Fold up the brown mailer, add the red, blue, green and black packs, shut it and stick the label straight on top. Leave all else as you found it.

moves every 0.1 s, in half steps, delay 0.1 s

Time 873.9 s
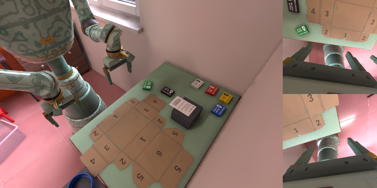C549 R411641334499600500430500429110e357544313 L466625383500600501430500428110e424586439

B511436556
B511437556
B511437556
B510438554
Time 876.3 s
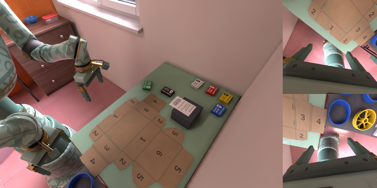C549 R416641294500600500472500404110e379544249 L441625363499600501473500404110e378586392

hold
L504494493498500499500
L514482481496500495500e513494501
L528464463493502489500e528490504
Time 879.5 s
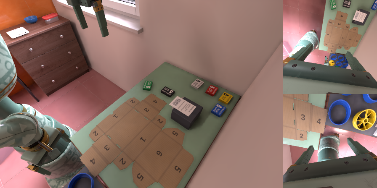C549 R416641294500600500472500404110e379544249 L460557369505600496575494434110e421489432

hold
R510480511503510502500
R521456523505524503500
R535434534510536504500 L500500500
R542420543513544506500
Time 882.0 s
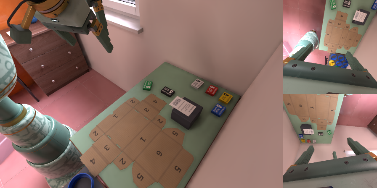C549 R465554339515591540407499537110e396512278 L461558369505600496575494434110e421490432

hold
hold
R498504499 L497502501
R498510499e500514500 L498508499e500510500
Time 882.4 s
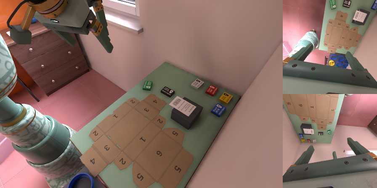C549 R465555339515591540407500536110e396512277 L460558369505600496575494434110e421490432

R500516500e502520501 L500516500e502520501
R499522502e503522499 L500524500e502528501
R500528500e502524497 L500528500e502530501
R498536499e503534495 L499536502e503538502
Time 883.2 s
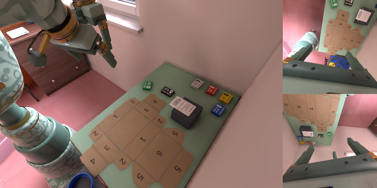C549 R465570339515591540407500536110e398526276 L461573369505600496575494434110e423505432

R498540499e504538493 L500540500e503542502
R498540499e506540494 L500540500e503544502
R498544499e506546494 L497544501e506548501
R499540502e506540494 L497540501e505542503
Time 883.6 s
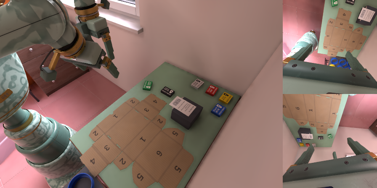C549 R465579339515591540407500536110e399534274 L461582369505600496575494434110e424514433

R499538502e506538494 L500538500e504540500
R500540500e506540494 L500542500e506542501
R498538499e506538494 L499538502e506540501
R500532500e506532494 L500532500e504534500
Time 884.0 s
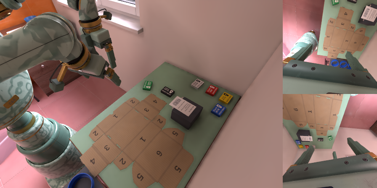C549 R465587339515591540407500536110e400542273 L461590369505600496575494434110e425522433

R498538499e507538493 L498538499e506538501
R498540499e507538493 L498538499e506540501
R500534500e507534493 L500534500e506536501
R499534502e509536494 L499534502e506538501
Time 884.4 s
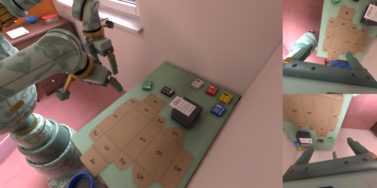C549 R465595339515591540407500536110e401550271 L461598368505600496575494434110e426530434

R497538501e510540492 L497540501e508542503
R498540499e508542491 L498540499e508542503
R501538498e509538494 L500536500e506538501
R500538500e509536494 L500536500e508538503
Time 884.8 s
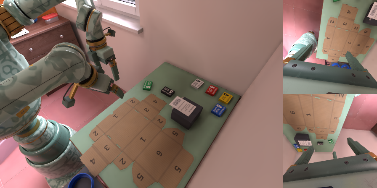C549 R465603339515591540407500536110e403558270 L461606368505600496575494434110e427538435

R497536501e510536492 L497536501e508538503
R498536499e510538492 L500538500e509538501
R498536499e510536492 L500536500502500501500e509538501
R500534500e510534492 L500534500e508536503
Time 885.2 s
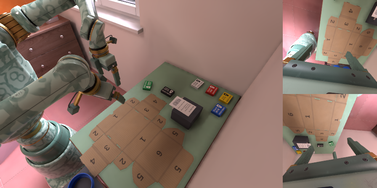C549 R465611339515591540407500536110e404566268 L461614369504600496575494434110e429546435

R499536502e511538493 L497536501e507538504
R500542500e512542491 L497542501e508542505
R498544499501500503500e511544490 L500542500e508544505
R498540499e511540490 L500540500e510542504
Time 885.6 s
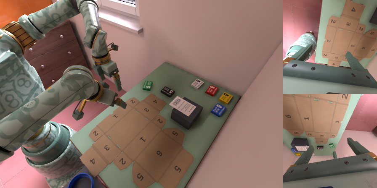C549 R465620339514591540407499536110e406574266 L461623369504600497575495434110e431555436

R498536499500500500500e511538490 L500538500e508540505
R497536501e511538490 L497538501e510540504
R499536502e511538490 L500536500e510538504
R499536502e512538491 L500536500e508538505
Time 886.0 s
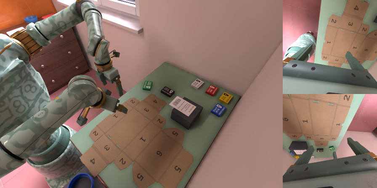C549 R465627339515591540407499536110e409582264 L461630369504600497575495434110e433563437

R500540500e514540490 L497538501e508540505
R498542499e515544488 L497542501e511544505
R498544499e515546488 L500544500e511548505
R500540500e515542488 L500542500e511546505
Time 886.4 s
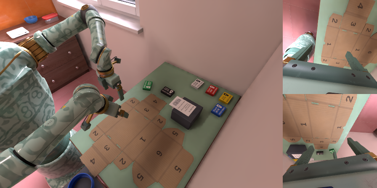C549 R465636339514591540407499536110e412591261 L461639369504600497575495434110e435572438

R499542502e516544489 L498542499e511546505
R497544501e516546489 L497544501e513548506
R497542501e515544488 L500542500e513546506
R498540499e515542488 L500540500e511544505
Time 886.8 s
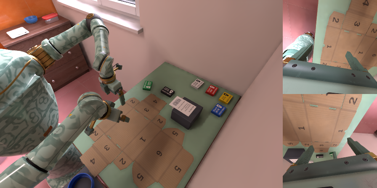C549 R465645339514591540407499536110e415600259 L461648369504600497575495434110e437582439

R497538501e516540489 L497538501e510542506
R497534501e516540489 L497534501e510542506
R499528502e515534491 L497528501500500500500e508538505
R499520502e511524493 L498520499e507528504
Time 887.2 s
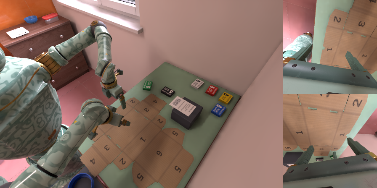C549 R465653339515591540407499536110e418608257 L461656369504600496575495434110e440590440

R497514501e508516495 L497514501e505518503
hold
L497502501498500499500
R498500499501500498500
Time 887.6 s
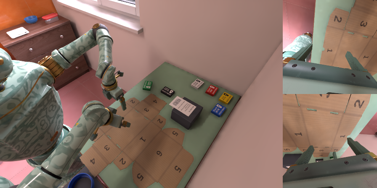C549 R465654339515591540407499536110e419610256 L461657369505600496575494434110e440593440

L498502499500500500500
L500502500
hold
R507504500 L500506500500500500492
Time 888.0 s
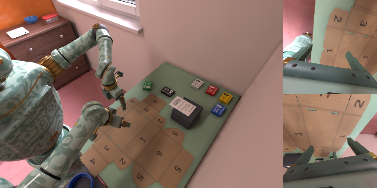C549 R465654339515590540407500536110e419610255 L461658369505600496575494434110e440593440

R527514498 L499518494
R551528494497502501500 L500532493500500500488
R574540492497504501500 L501544491500502500500
R588544491498506499500 L502548489500502500493
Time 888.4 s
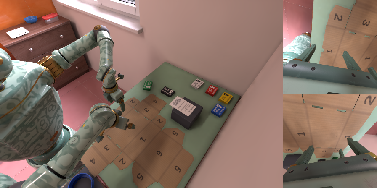C549 R474659338515591539407499537110e421612261 L461664367504600496575494434090e442595439

R592546489501506498500 L502542489
R583542488501506498500 L501534491
R565534491 L498526496
R543528496 L498520499500500500497
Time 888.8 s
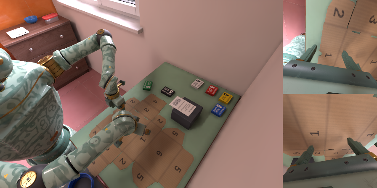C549 R491668335516591539408499540110e423617273 L461671366504600496575494434083e444599436

R524526499 L498516499
R510526499498502499500 L498514499
R503524499 L498512499
R500520500 L498510499
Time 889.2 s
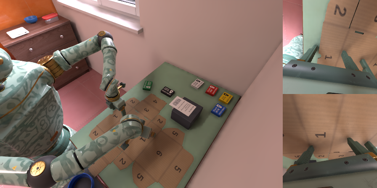C549 R494673335517591538409500541110e423620277 L461674365504600497575495434080e445601436

L500508500
hold
hold
R500518500 L506504494
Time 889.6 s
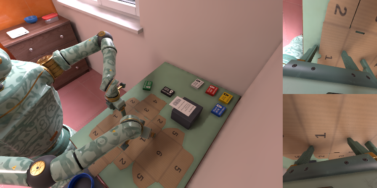C549 R494673335517591539409500541110e423620277 L461674365504600497575495433080e445601435

R500520500 L512502489
L518502483
L521502482
L517502487
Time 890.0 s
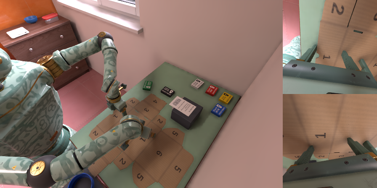C549 R494673335517591538409500541110e423620277 L462675364503600498574496433082e446601433

L515500488
L512492491
L511482493
L511474493
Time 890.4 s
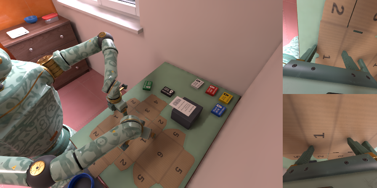C549 R494673334517591538409500541110e423620277 L463673363503600498575496433082e447600432

L511470493
L514472490
L512476491
L498496503
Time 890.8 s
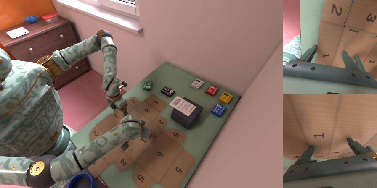C549 R494673334517591538409500541110e423620277 L464668362503600497575496434081e446597432

L486518515
L485534517
L493534507498500499500
L505520496
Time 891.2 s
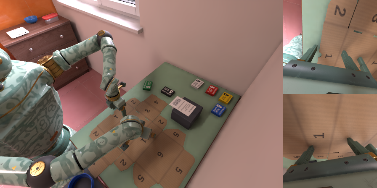C549 R494673334517591538409500541110e423620277 L462673364504600496574494434080e445600435

L514504490
L514488490
L508480495
L508472495
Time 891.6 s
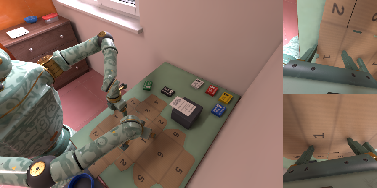C549 R494673334517591538409500541110e423620277 L463672363504600496575494434080e446600433

L511468493498500496500
L515462488494500491500
L519458484489500488500
L527456479484500483500
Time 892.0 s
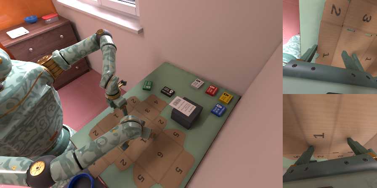C549 R494673334517591538409500541110e423620277 L465665362508599493574489434081e445597434

L533458473482500479477
L539468468476500474500
L540480466471500468460
L539500468469500467471
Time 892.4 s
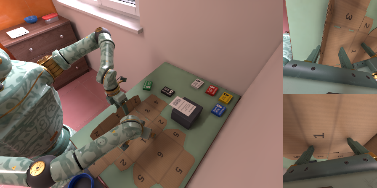C549 R494673334517591538409500541110e423620277 L472658356525594478570467437039e443598438

L538518469471500468500
L535530470476500474500
L530532474483500482500
L521534482490500489500
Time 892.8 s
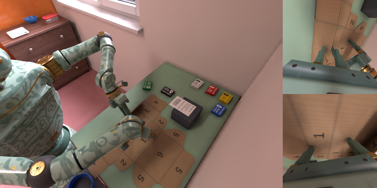C549 R494673334517591538409500541110e423620277 L478663350541583464562445445030e443606440

L512534489
L509532494
L509534494501500503500
L508534495
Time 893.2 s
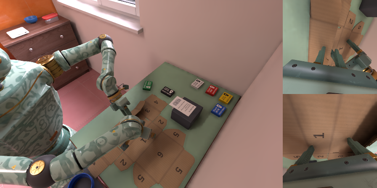C549 R494673334517591538409500541110e423620277 L480665349544581462560442446029e444608440

L508534495
L508534495
L508534495
hold
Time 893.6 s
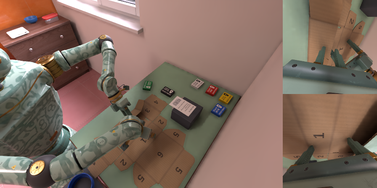C549 R494673334517591538409500541110e423620277 L480665348544581462561442446028e444608439

L505532496
hold
hold
hold
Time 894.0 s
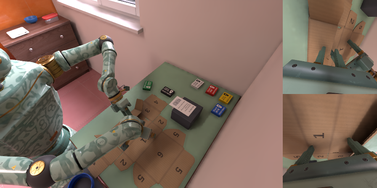C549 R494673334517591539409500541110e423620277 L480666348544581462561442446028e444609439

hold
hold
hold
hold
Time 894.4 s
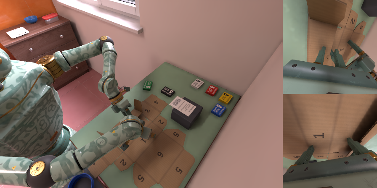C549 R494673334517591538409500541110e423620277 L481667348544581462560442446029e445609439

hold
hold
hold
hold
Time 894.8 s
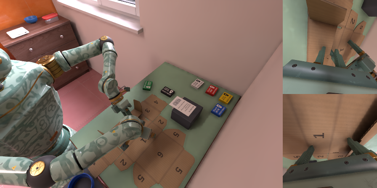C549 R494673334517591538409500541110e423620277 L481667348544581462560442446029e445609439

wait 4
L499518502
hold
hold
hold
L499516502
L495508504503500507500
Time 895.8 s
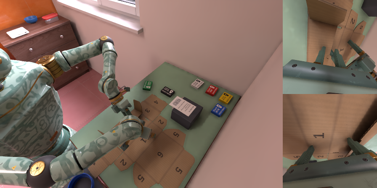C549 R494673334517591538409500541110e423620277 L481667348544581462560442446028e444609439

L493496507506500509500
L487482513510500511500
R498516503 L481470519512500515500
R498494503 L471466527516500519500
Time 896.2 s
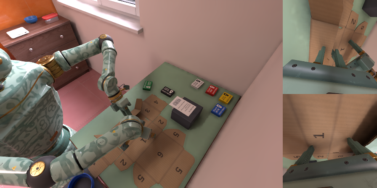C549 R494673334517591538409500541110e423620277 L478663350538586466564449443030e444605439

R498466503 L465462533521500523505
R498426503 L463454533525500525500
R493400500498502499493 L467448534525500528508
R466404498495508504500 L483454539524496526500
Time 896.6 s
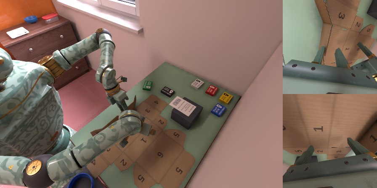C549 R494660335517591538409500542108e423613276 L472654357523595480571469437043e443596438

R438424494490514508484 L501466548518492523503
R406460491485522512500 L516482554514490518500
R388488491483526516489 L523496561512488515504
R379506490481528516500 L528504565509488512500
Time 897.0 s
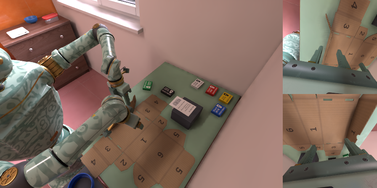C549 R477650334515595527416498554081e421602265 L474650367511599491578486440050e441592439

R377508489479530518489 L529506563507488511503
R374506490479530518500 L527506559508488510500
R375506488481528519491e492482486 L523504554509488508500
R383508488482526517500e495488492 L521504546507490507500
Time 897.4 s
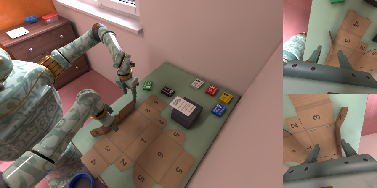C549 R452651332508599511429498571061e418596260 L480651380504600497584495446053e439593442

R396506489483524516500e497488501 L516504538506492506500
R435502495489516510500e500494504 L510502522502496504500
R472500499e501500503 L502498508502498501503
L500500500
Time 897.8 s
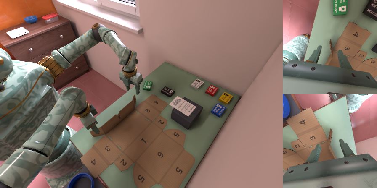C549 R438652331503600503438499579061e418595260 L482651385501600499586499449054e438594443

hold
hold
hold
R479502499496504502496 L503500507
R462502497494508506500 L506500513501498503500
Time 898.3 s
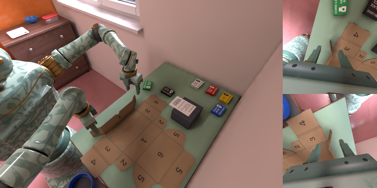C549 R437652331502600503438499579061e418595260 L482651385501600500586499449056e438594443

R469500497495508504500 L504500512
R487500499 L501500506
hold
hold
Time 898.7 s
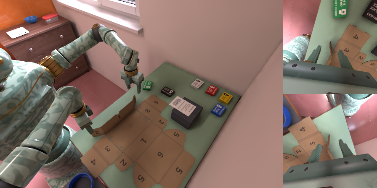C549 R432652330500600500442500581057e418595260 L483652387500600500587500450056e438594443

hold
hold
R495522492 L503524499500500500503
R490546486 L504550500
R493556489500502500500 L504560500
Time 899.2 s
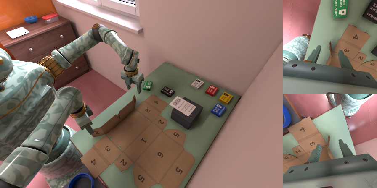C549 R432655330500600500442500581057e418597259 L484655387500600500587500450059e439596443

R499550494500502500460 L504550498500500500460
R510530487500500500460 L513530487500500500460e513504482
R521512478500500500472 L521510478500500500460
R519500481 L517500480500500500486
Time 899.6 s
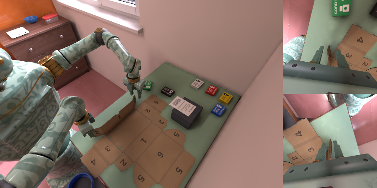C549 R433664327499600500442500582017e418601257 L486664386499600500587501450017e442598440

hold
R500498500
R497498501500500500488 L499496502499500497488
hold
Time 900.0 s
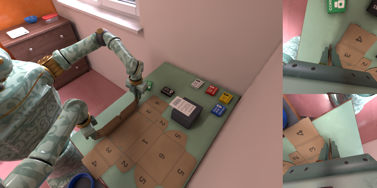C549 R435663325499600499443500582005e418601256 L488664384500600501587501450004e442598439

R501502503
hold
hold
R507502497501478498500 L504500490499520502500
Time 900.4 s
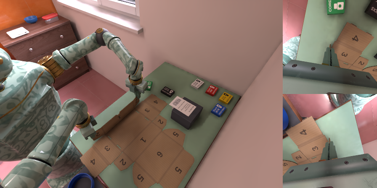C549 R434663325499600499443500582002e418601256 L488663384501600501587499450002e442598439

R515502491501456498500 L512500484499544502500
R524502484503434499500 L519500474501568503500
R532502482503418499500 L521500466499586502500
R538502484501410498500 L518500459499594502500
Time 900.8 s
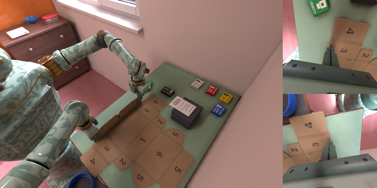C549 R438663321498600500414499552002e417599254 L493663381500600501558501418002e446601435

R540502489499410497500 L512500458499594502500
R541502495499412497500 L507500455497594501500
R542502500499412497500 L501500453498592499500
R542502505499410497500 L494500456498592499500
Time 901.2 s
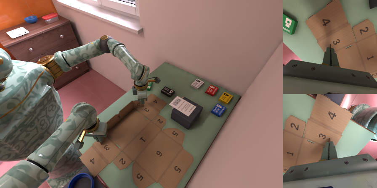C549 R446663320499600500401499490002e417596256 L495664372500600501494501400002e449605428

R539502510499410497500 L489500458498594499500
R537502516499410497500 L484498462498594499500
R532502520498412499500 L479498466498594499500
R528502527498410499500 L475500472498594499500
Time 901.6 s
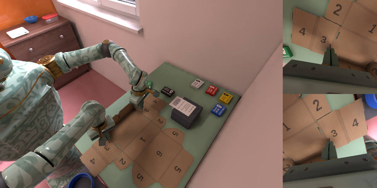C549 R454663323500600500426500433002e418595262 L491664364500600500434500425002e451609424

R521502530499408497500 L469498478500594500500
R515502533501408498500 L466498486501596498500
R508502536498408499500 L465498492501596498500
R501502536498408499500 L464500501500596500500
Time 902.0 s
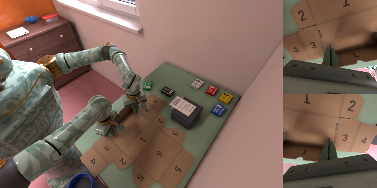C549 R458663330500600500480500402002e420594270 L484664359500600499402500482002e452613424

R494502536498410499500 L465500507500594500500
R491502530500422500500 L471500513503580499500
R487504520499440502500 L482500514503560499500
R490504508499464502500 L493500515503536499500
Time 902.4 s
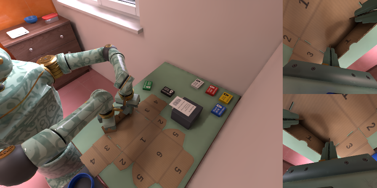C549 R458663337501600501531500405002e421594276 L477664359499600499407500536002e451616427

hold
L507500511502504497500
hold
hold
